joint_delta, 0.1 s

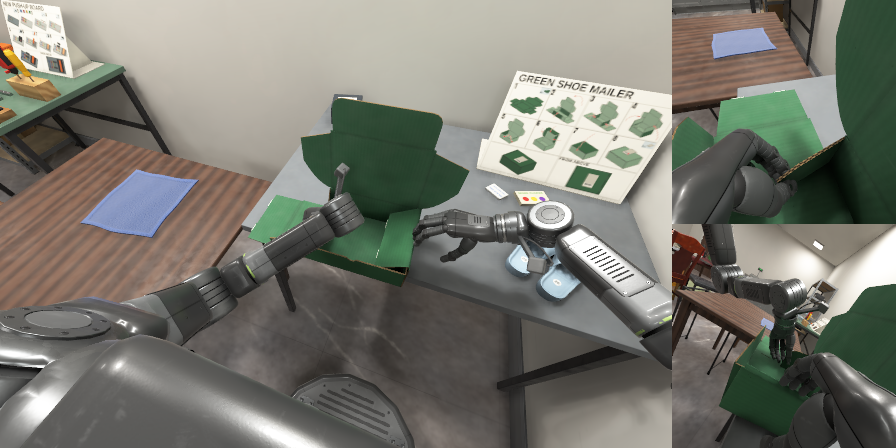R joints 56 35 -68 74 125 -60 -74, 466 -61 93, -12 43 -90, 3 90 43, 64, tips 16 8 124, 22 85 125, 4 89 125, -13 87 122, -27 82 109. L joints 28 21 -40 99 -4 -105 141, 501 214 36, 53 -14 -83, 10 -97 23, 0, tips 19 -43 123, 20 -56 125, 5 -56 125, -12 -46 119, -28 -53 109. Torso joints 320. Base. Head 20 51. Camera 71 25 625, 57 22 -79, 35 -94 -1

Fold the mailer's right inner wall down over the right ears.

R484500516476521480468499t500499500i500500500m500497500r500501500l500500500 L495499500489505512502500t502463477i500522489m500512494r500500500l500500500 B500500500 E501499
